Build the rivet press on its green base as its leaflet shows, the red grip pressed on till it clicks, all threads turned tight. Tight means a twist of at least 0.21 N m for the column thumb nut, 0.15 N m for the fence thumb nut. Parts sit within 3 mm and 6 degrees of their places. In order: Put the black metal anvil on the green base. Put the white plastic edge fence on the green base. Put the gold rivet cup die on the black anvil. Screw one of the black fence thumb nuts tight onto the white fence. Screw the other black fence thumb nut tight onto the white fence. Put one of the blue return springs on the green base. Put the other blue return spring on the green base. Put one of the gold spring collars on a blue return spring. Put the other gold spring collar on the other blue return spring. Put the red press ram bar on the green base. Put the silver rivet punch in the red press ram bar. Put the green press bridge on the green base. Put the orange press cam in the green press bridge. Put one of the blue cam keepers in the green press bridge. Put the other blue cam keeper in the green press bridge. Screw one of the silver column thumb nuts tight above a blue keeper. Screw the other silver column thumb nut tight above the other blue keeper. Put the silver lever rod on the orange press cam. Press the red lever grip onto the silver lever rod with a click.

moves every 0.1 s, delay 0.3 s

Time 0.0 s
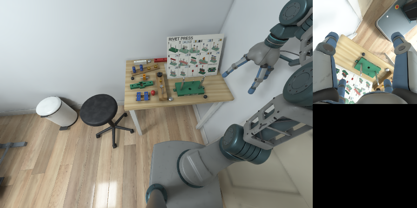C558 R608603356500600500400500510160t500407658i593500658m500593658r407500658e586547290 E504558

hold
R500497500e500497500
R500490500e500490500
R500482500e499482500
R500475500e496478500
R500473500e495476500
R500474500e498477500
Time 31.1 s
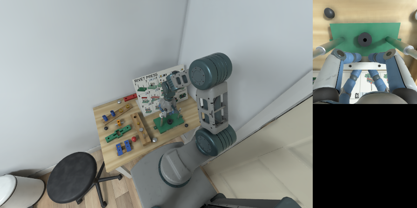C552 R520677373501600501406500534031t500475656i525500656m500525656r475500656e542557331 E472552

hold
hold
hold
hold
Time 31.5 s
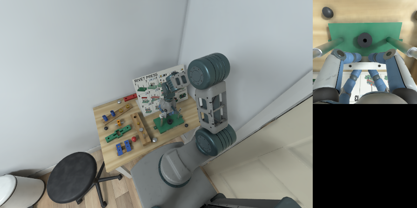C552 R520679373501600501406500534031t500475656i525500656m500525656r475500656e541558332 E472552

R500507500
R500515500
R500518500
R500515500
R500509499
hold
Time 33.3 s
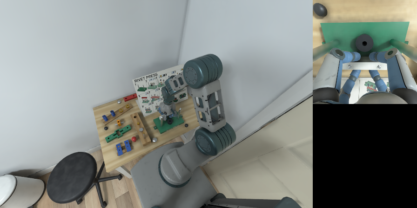C552 R520686373501600501406500534038t500472656i528500656m500529657r471500656e539561336 E472552

R500490500t500499500i501500500m500501500r499500500
Rt500498501i502500501m500502501r498500501
Rt500498501i503500501m500503501
Rt500498501r498500501
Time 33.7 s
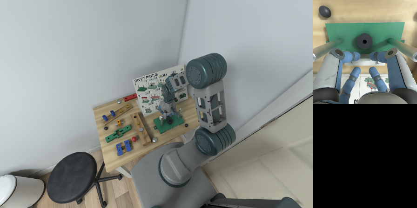C552 R520680373501600502406500534038t500471656i529500656m500529656r471500656e541558333 E472552

hold
R500494500t500504500i496500500m500495500r505500500
R500484500m500495500r505500500
R498471500t500505500i495500500m500495500r505500500
R494458498t500504500i495500500m500496500r504500500
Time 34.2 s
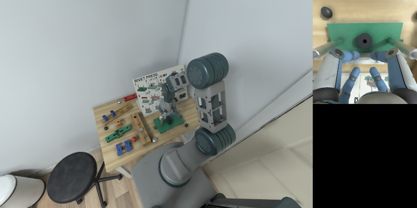C552 R520679373501600501406500534042t500470657i531500657m500530657r470500658e541558332 E472552

R486453495t500503499i495500498m500495498r506500498
R475456491499500500500t500502500i498500500m500498500r502500500
R462469487t500504498i493500497m500493497r507500497
R452487484t500499501i502500501m500501501r499500501
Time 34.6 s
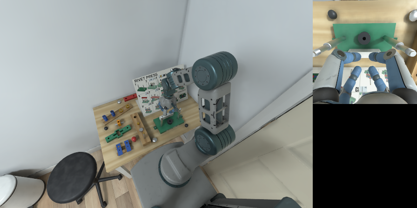C552 R519666373501600502406500534031t500475657i525500657m500525657r475500657e545552323 E472552

R447503481t500504499i494500498m500494498r507500498
R447513481499499501500t500498502i503500502m500503502r496500502e471508511
R448519482e468511511
R451523481t500498501
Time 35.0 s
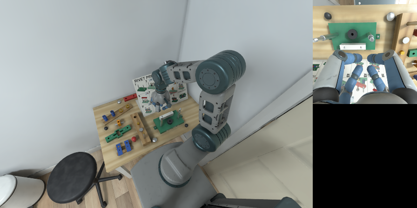C552 R502656367501600501406500534026t500477657i522500656m500521656r479500656e539551322 E472552

R452527483
R457530485m500501500
R469530489
R483526494
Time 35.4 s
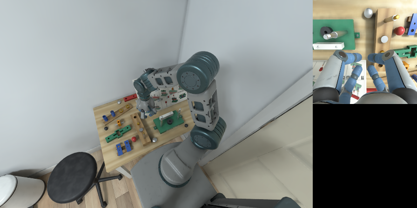C552 R481665360501600500406500533028t500476658i524500657m500523658r476500658e525556327 E472552

R494518498
hold
hold
hold
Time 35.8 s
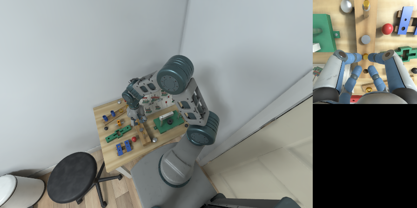C552 R469676356500600500406500533029t500476658i524500658m500524657r476500658e514561331 E472552

R500500500
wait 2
R500506500
R500513500
R500516500
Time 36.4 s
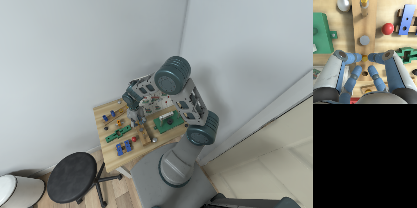C552 R469677356500600500406500533029t500476658i524500658m500524657r476500658e514561331 E472552

R500514500
hold
R500502500
hold
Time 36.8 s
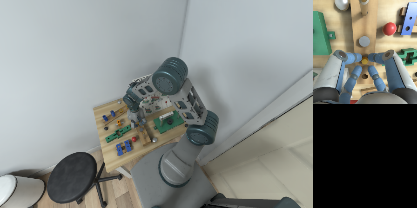C552 R469683356500600500406500533029t500476658i524500658m500524657r476500658e511564332 E472552

hold
Rt500505500i495500500m500495500r506500500
hold
Rt500505500i495500500m500495500
Rt500505500i495500500m500495500r506500500
Rt500505500i495500500m500495500r506500500
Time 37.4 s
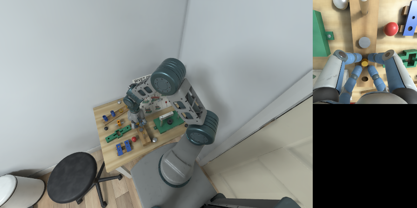C552 R469683356500600500406500533024t500479658i522500658m500522658r478500658e511564333 E472552

Rt500506500i495500500m500495500r506500500
R500502500t500502499i497500498m500496498r504500498
Rt500505496i491500495m500491495r509500495
Rt500509494i486500492m500486492r514500492
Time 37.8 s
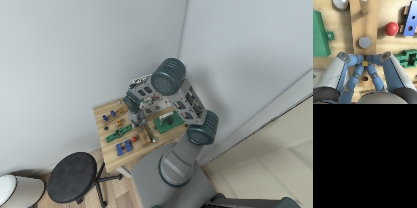C552 R469683356500600501406500533015t500484658i517500658m500518658r483500658e511564333 E472552

Rm500486492r514500492
hold
hold
R500492499m500487493
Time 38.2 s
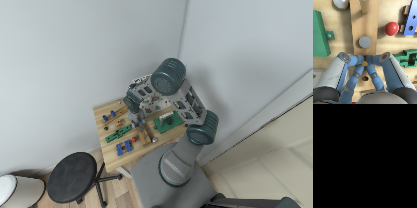C552 R469683356500600501406500533013t500485657i516500657m500516657r484500658e511564333 E472552

R501481500
R508470505e521488492
R517465510e528487491
R529468517
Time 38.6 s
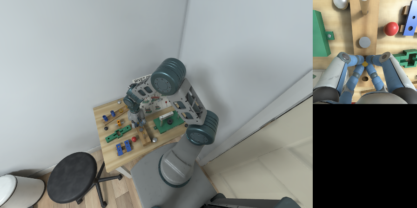C552 R469681356500600501406500533013t500485657i516500657m500516657r484500657e513562331 E472552

R538473522
R544478523
R546480520
R548481513
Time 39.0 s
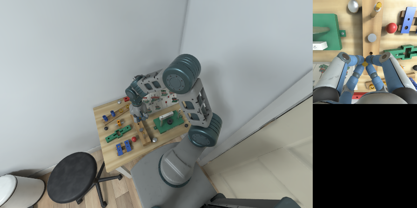C552 R478668361500600501406499533013t500485657i516500657m500516657r484500657e526556328 E472552

R548480507
R549480499
R549483493
R545494489
